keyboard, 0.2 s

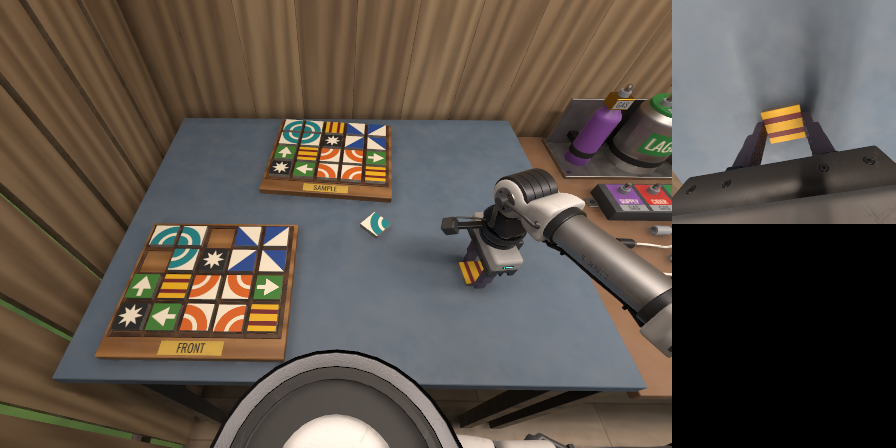R 280 576 333, 1 100 0, -9 0 100, 49. Base. Head 0 52. Camera 595, 0 79 62, 100 0 0

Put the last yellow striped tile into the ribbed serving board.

> r8 x10
